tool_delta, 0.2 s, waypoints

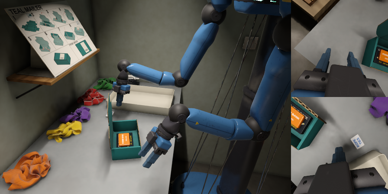R -150 619 1034, -16 96 -21, -83 -1 56, 0. L 3 595 581, -55 82 -17, -29 0 96, 50. Base. Camera 1548, 0 48 87, 100 -1 0

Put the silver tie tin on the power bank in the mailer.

R498512506501496492540 L500500500 B500500500
